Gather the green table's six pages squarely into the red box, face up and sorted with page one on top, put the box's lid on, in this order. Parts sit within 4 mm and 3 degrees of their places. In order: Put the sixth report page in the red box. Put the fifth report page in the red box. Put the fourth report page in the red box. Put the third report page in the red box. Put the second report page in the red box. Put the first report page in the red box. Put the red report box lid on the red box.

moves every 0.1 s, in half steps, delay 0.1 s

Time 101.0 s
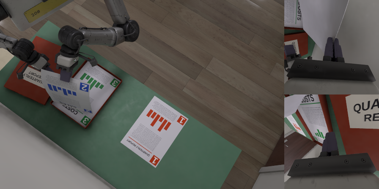C572 R405825380550579465436561546000e306772423 L435773354478571433479429433001e496790426

L532540536500524500500e562496565
L546534550501534502500
L560540559501536502500
L564550564500530500500
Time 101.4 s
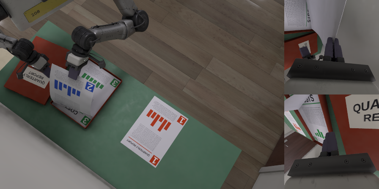C572 R405825380550579465436561546000e306772423 L442780361467571437467429438001e506789436

L561564569500518500500
L553572570500508500500
L546582568e532478621
L541590562498500501500e521474609
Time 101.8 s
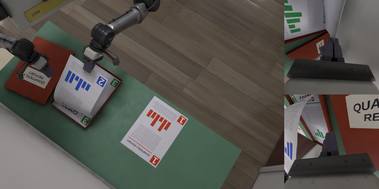C572 R405825380550579465436561546000e306772423 L455796376460570441461429442001e521783467

L535596552
L530600543496500501500
L522594534496500501500
L518586527495500504500
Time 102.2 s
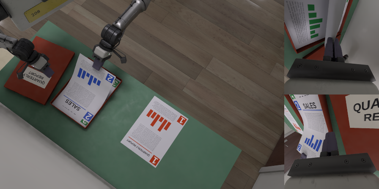C572 R405825380550579465436561546000e306772423 L461813385459569440461427443001e523780481

L513578518495500504500
L511570512
L505564509496500501500
L504556507496500501512
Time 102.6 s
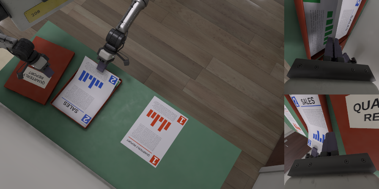C572 R405825380550579465436561546000e306772423 L464829389457566438463425445001e521780487

L501536504
hold
hold
hold
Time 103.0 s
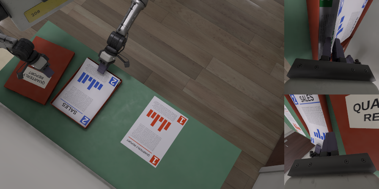C572 R405825380550579465436561546000e306772423 L464835389457565437463424447012e520781488

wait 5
L502500499
hold
hold
hold
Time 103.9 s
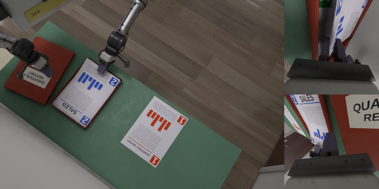C572 R405825380550579465436561546000e306772423 L464835389457565437463424447013e520781488

hold
Le487508509
Le466518522
L499500498e448526529
Le441530530
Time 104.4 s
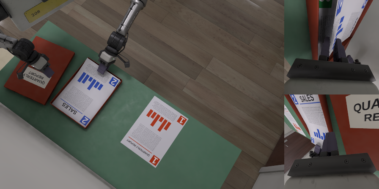C572 R405825380550579465436561546000e306772423 L464835389457565437463424447013e517782490

Le436532530
Le432532528
Le426530525
Le418530521
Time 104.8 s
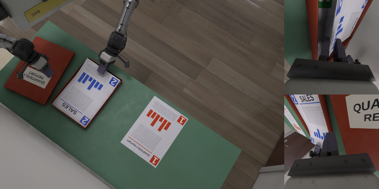C572 R405825380550579465436561546000e306772423 L464835389457565437463424447013e500790497

Le411530517
Le406528511
Le422522505
L500500500
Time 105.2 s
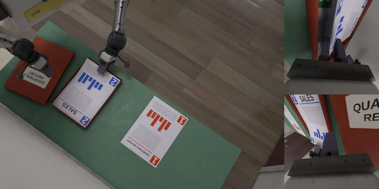C572 R405825380550579465436561546000e306772423 L464835389457565437463424447013e487794499

hold
hold
L509486513
L517470528498500501522
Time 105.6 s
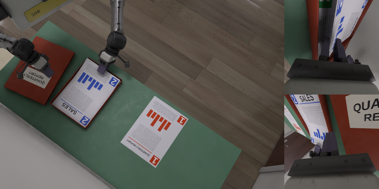C572 R405825380550579465436561546000e306772423 L464835389457565437463424447013e482796499

L527458543
L536456541
L552462511500496500500
L570474471500494500500
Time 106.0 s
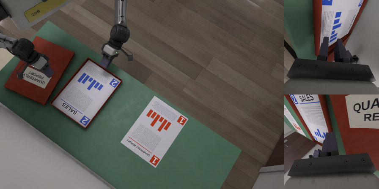C572 R405825380550579465436561546000e306772423 L469827396457564437464423447022e487791507

L579488436502492499500
L579500420502490499500e525526422
L575504416502490499500
L574506414500490500500
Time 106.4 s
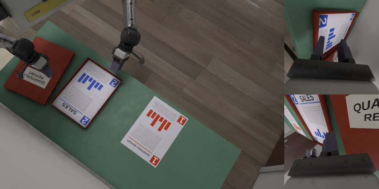C572 R405825380550579465436561546000e306772423 L484824386460565435466424445035e494792497

L577504414500490500500
L578506413502490499500
L577504414502490499500
L575506416502490499500
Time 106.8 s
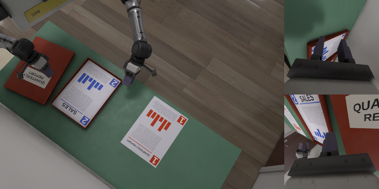C572 R405825380550579464436561546000e306772423 L499825368465565433470424442035e499796479

L575504416502490499500
L577504414502490499500
L577504414502490499500
L577506414502488499500
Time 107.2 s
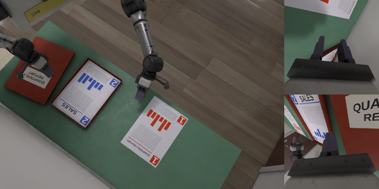C572 R405825380550579464436561546000e306772423 L517827348470566431474425439035e506793455

L575506416502488499500
L575506419502490499500
L570516425500492500500
L561530439500492500500
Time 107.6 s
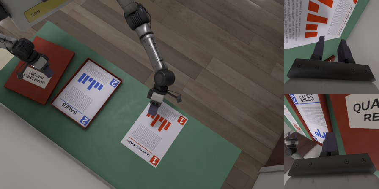C572 R405825380550579464436561546000e306772423 L530828333475567430478426437035e509788440

L542546460
L525554480
L512548492
L504534502
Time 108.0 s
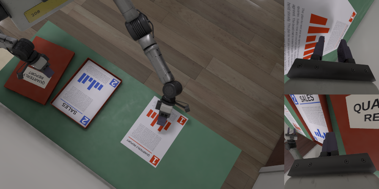C572 R405825380550579464436561546000e306772423 L539835323476567429480425436035e509780423

L499518520
L496508538
L493508559502500499500
L490508567
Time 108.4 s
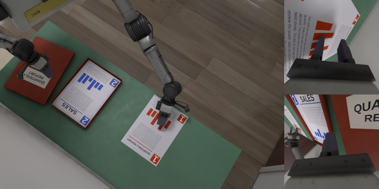C572 R405825380550579464436561546000e306772423 L540839326477566429480425437035e509782424

L490508570
L488508569
L489508563
L492506555
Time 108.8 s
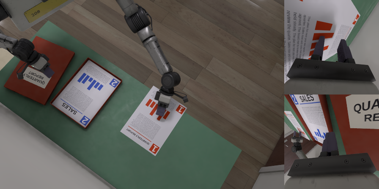C572 R405825380550579465436561546000e306772423 L539839338478566429480425437035e508789440

L500492545500504503500
L511480540497508503500
L530478553491518505500
L548488573487526506500
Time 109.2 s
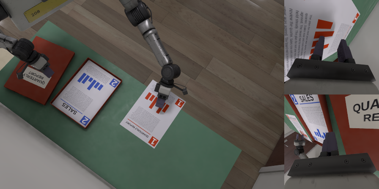C572 R405825380550579465436561546000e306772423 L539837348475566429479425438035e509790449

L557496586485530508500
L554502586485530508500
L543522571487526506500
L531540550490520504500
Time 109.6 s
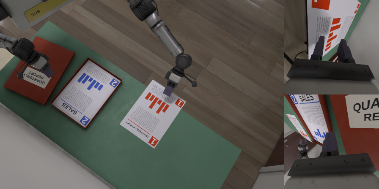C572 R405825380550579465436561546000e306772423 L549836364458557429472418450035e516787454

L505540512494512502500
L486530481
L474516464
L474506464
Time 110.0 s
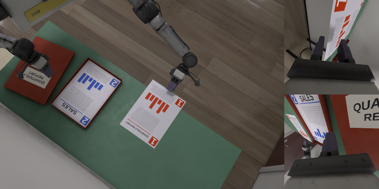C572 R405825380550579465436561546000e306772423 L552843368450552431470415457035e518784447

L483502478
hold
hold
hold
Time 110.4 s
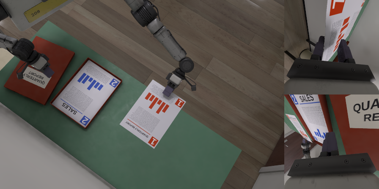C572 R405825380550579465436561546000e306772423 L548844363450553431469415457035e517785445

hold
L503500503500500500488
L505498503500498500464
L505498503
hold
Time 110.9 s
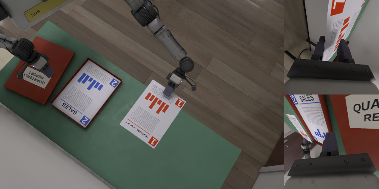C572 R405825380550579465436561546000e306772423 L549844364451553431469415457029e517784445

hold
hold
hold
L500496500
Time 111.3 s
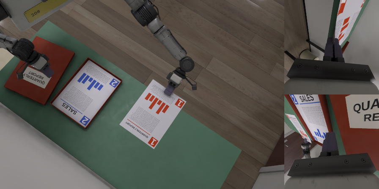C572 R405825380550579465436561546000e306772423 L549844364451553431470415457001e517785445

L499472498
L499444498
L496418495
L492402494502500499500e514496549
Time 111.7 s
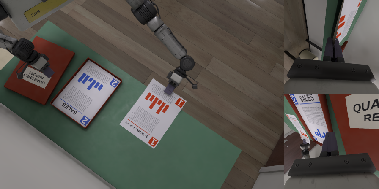C572 R405825380550579465436561546000e306772423 L549838363451553431469415456001e517785449

L485394489503500497500e518490545
L480394486505500496500
L473394481507500496500
L466394479510502494500
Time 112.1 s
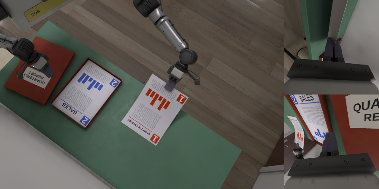C572 R405825380550579465436561546000e306772423 L546817362453556432468417454001e520784459

L460394476512502492500
L455398476512500492500
L445404471509500495500
L437410470507500496500
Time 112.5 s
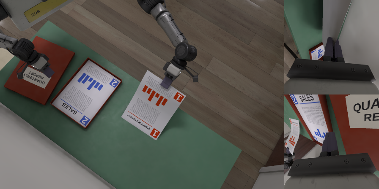C572 R405825380550579465436561546000e306772423 L538796357456564437463423448001e525780459

L426416467
L419424465
L413432464500500500500
L407436467
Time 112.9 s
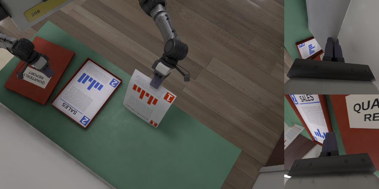C572 R405825380550579465436561546000e306772423 L524778351457567439462425445001e526778453

L400448476502496499500
L395462486502492499500
L388478497503490500500
L385490505503488500500
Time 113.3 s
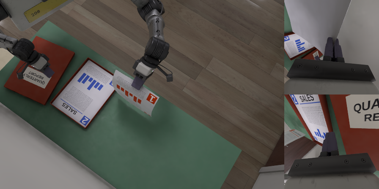C572 R405825380550579465436561546000e306772423 L503768346460567438463426444001e523779444

L384498511503486500500
L386498512502486499500
L386500512503486500500
L384500511503486500500
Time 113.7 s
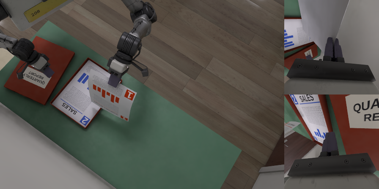C572 R405825380550579465436561546000e306772423 L480766348466568435468427439001e514784440

L384502511503486500500
L386500512502486499500
L386500512503486500500
L389500512503486500500
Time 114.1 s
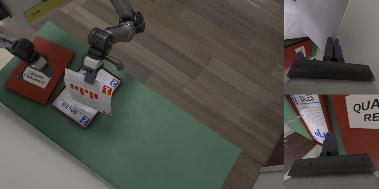C572 R405825380550579465436561546000e306772423 L456766350473569433474428436001e500790432

L404500509504488499500
L424500508502490499500
L459500504
hold
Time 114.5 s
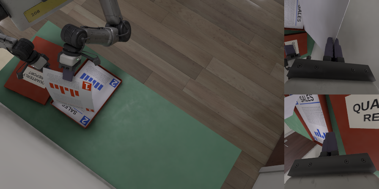C572 R405825380550579465436561546000e306772423 L436766353480571432480429432001e485793424

L500500500
hold
hold
hold
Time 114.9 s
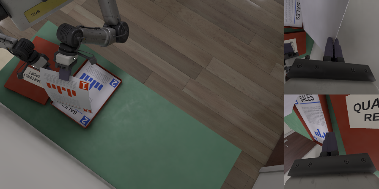C572 R405825380550579465436561546000e306772423 L435766353480570432480429432001e483793424

L501500502
L503512500
L502534499
L505550503503504500500
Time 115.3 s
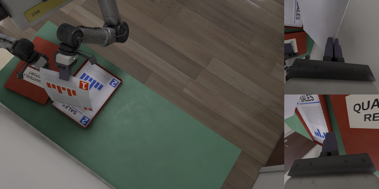C572 R405825380550579465436561546000e306772423 L435767353480570432480429432001e483793425

L511552512502510499500
L522544526500520500500
L537536542500530500500e574498566
L553536555501536502500
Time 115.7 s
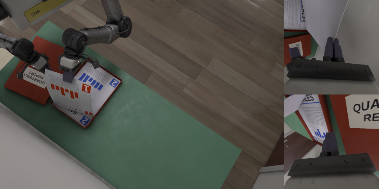C572 R405825380550579465436561546000e306772423 L437777355475571434475429434001e488796434

L564544561501534502500
L564556567500526500500
L558566572
L549576571500504500500
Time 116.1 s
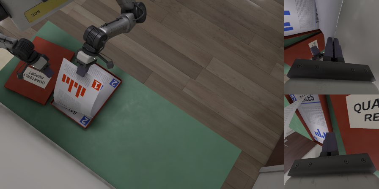C572 R405825380550579465436561546000e306772423 L449786367461571441461429441001e506793454

L543586564
L539594556498500501500e520472610
L532600549497500503500e514470594
L527598540496500501500
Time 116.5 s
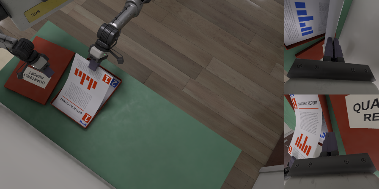C572 R405825380550579465436561546000e306772423 L458803380459570441460429442001e512789479

L521590530496500501500
L513582521494500502500
L510574515495500504500
L508568512497500503500
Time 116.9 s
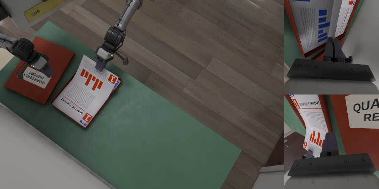C572 R405825380550579465436561546000e306772423 L463824387458567439462425445001e512785492

L507562508497500503500
L504546505497500503512
L501522502
hold
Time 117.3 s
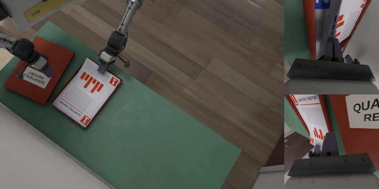C572 R405825380550579465436561546000e306772423 L464834389456564437464424447001e512785492

hold
hold
hold
hold
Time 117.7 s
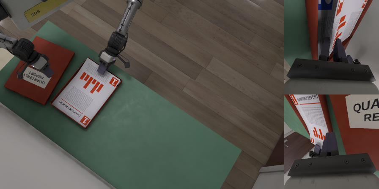C572 R405825380550579465436561546000e306772423 L464835389456564437464423447013e512785492

hold
R504500499500496500500 L510486515
R511502498501492502500 L521470530
R520502498500488503500 L531456545
R526502499500486503500 L535452546500502497486
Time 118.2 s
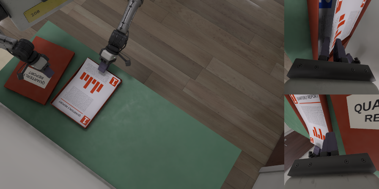C572 R406825380551579466434561544000e306773421 L466832391456564437464423447013e514782495

R527502498501482504500 L539462530503512492500
R529502496501480504500 L541478504508522485500
R532502494501480504500 L540492481511530479500
R532504494501480504500 L536500474514532477500
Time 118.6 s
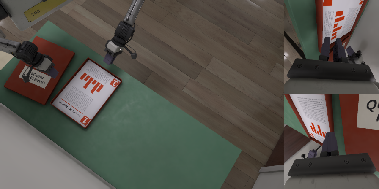C572 R411825380552581473428559536000e308779413 L474824398455568442455427448013e523773498

R530504498502480506500 L533504474514532477500
R529502496501480504500 L533504474511530477500
R530502495503480503500 L533506474511530477500
R530504495503480503500e524526445 L531504475513530478500
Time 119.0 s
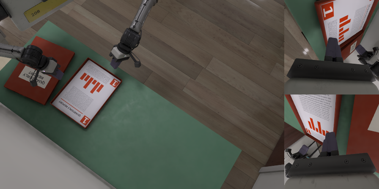C572 R417826378553583481422556526000e313785404 L481825392457580459433441455000e530771486

R530504498501480504500e528524447 L533504474514532477500e524490436
R530502498501480504500e530522452 L534504475514532477500
R530502498501480504500 L536504474511532477500
R529502496502480506500 L534504475511530477500
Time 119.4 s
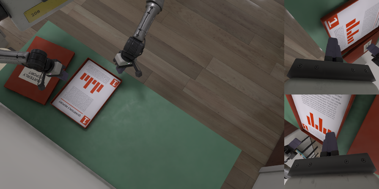C572 R424827378553584489417554515000e318790393 L488826387463590475416457467000e534769473

R529504496502480506500 L534502475511530477500
R530506495503480503500 L536502474513530478500
R524516497501484502500 L537504473514532477500
R517528498501488502500 L536508474513530478500
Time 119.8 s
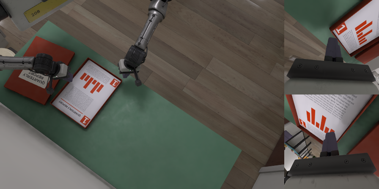C572 R430828377551586497414551504000e325794385 L495826382475596490405473484000e536768461

R508530501 L525526480510522484500
R503526500 L513542491505512490500
R498516501 L505534496
L500516500
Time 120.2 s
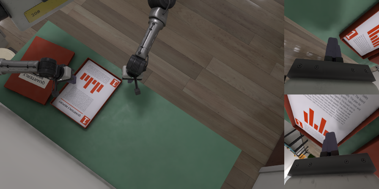C572 R432833376550586501414550500000e327795383 L500831377485599500401485498000e535768452

R500500500
hold
hold
B494498493
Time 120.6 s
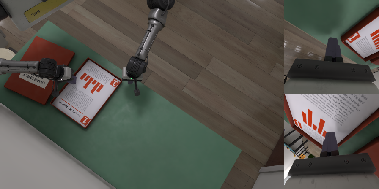C572 R432834376550586501414550500000e327795383 L501833377486599500401486499000e534768452

B483495482
B470491468
B458487457
B449483447
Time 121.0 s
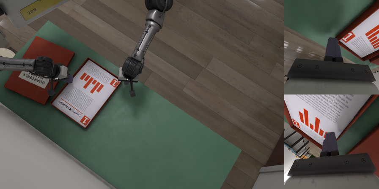C572 R425834378551586498414551504000e320795390 L494833376486599500401486503000e530768450

B442478440
B439474436
B439471434
B443470436
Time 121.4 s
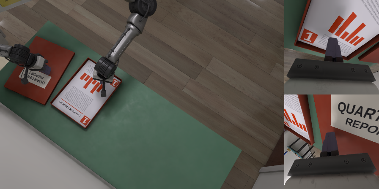C572 R395834390549586490415550518000e293795419 L462833377486599503403486519000e510768443

B449470441
B457471448
B467475459
B477482470
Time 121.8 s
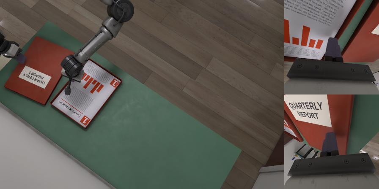C572 R363834404547586482420550532000e268795449 L427833380487599505408486536000e487768436

B488490484
hold
hold
hold
